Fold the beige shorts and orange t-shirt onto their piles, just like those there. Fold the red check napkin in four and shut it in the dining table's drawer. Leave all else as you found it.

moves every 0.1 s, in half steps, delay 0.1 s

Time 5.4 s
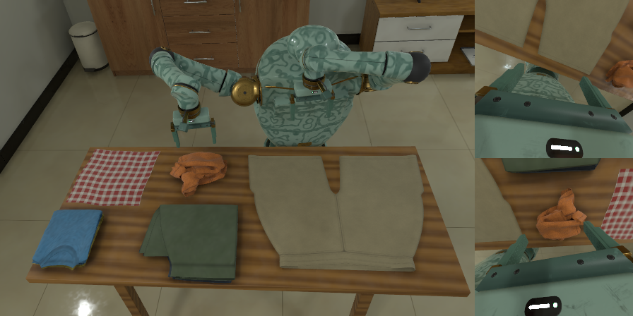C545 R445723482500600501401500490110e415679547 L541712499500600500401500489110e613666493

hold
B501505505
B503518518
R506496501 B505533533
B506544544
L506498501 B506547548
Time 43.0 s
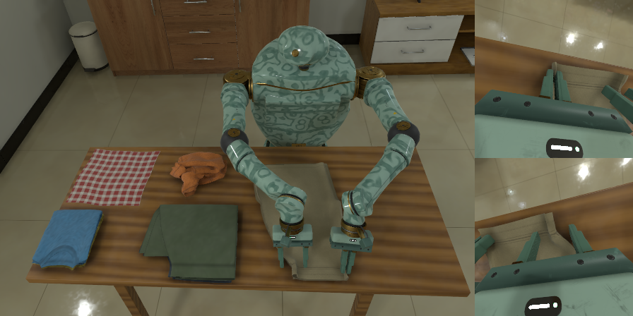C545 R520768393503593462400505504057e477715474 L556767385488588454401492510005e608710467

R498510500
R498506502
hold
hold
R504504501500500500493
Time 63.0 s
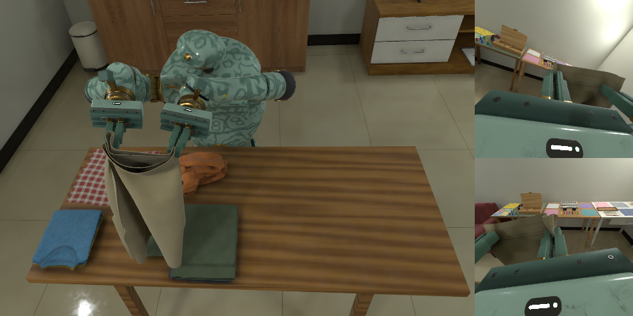C545 R419643393506517402402482491006e375672493 L451644391484502401403479515005e514670485

hold
hold
hold
hold
hold
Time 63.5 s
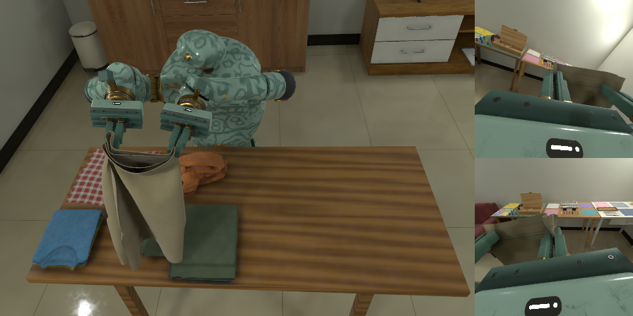C545 R419643393506517402402482491006e375672493 L451644391484502401403479515005e514670485

hold
hold
hold
hold
hold
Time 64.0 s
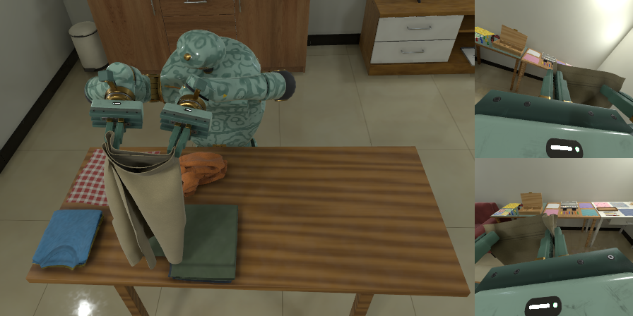C545 R419643393506517402402482491006e375672493 L451644391484502401403479515005e514670485

hold
hold
hold
hold
hold
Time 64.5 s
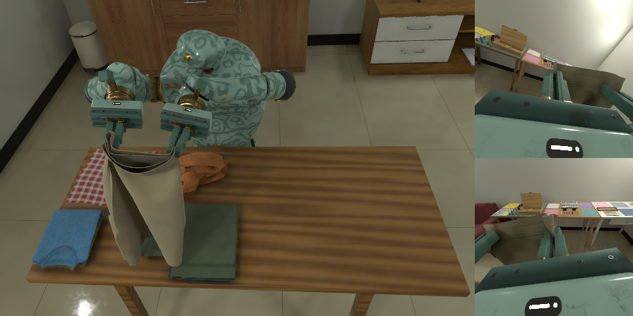C545 R419643393506517402402482491006e375672493 L451644391484502401403479515005e514670485

hold
hold
hold
hold
hold
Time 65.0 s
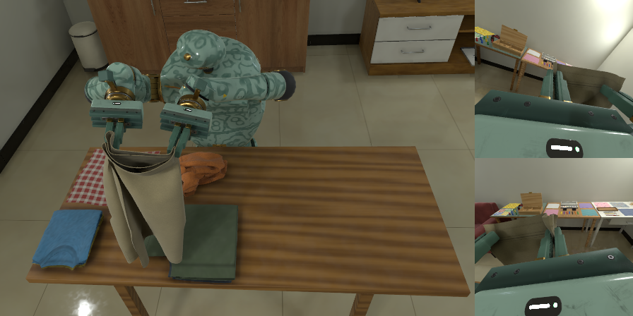C545 R419643393506517402402482491006e375672493 L451644391484502401403479515005e514670485

hold
hold
hold
hold
hold
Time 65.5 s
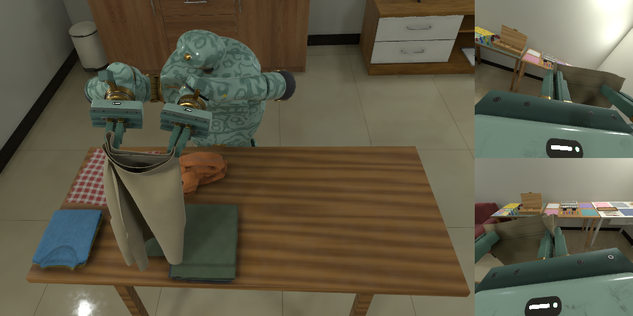C545 R419643393506517402402482491006e375672493 L451644391484502401403479515005e514670485

hold
hold
hold
hold
hold
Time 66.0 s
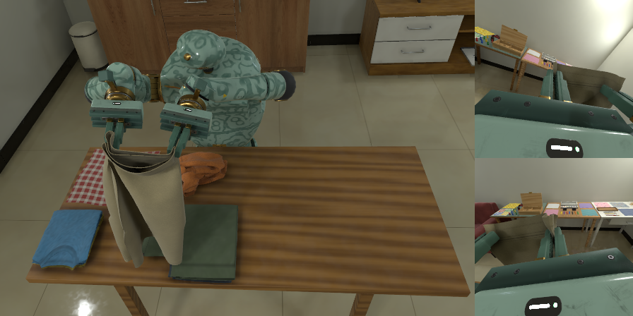C545 R419643393506517402402482491006e375672493 L451644391484502401403479515005e514670485

hold
hold
hold
hold
hold
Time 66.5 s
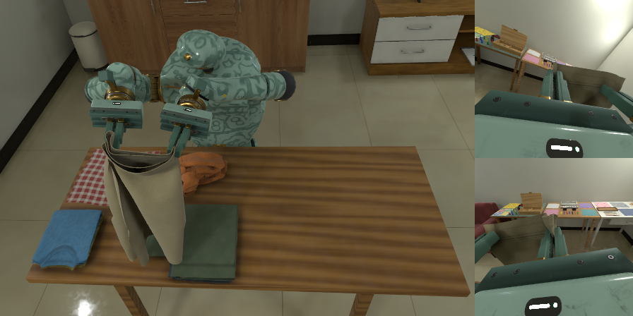C545 R419643393506517402402482491006e375672493 L451644391484502401403479515005e514670485

hold
hold
hold
hold
hold
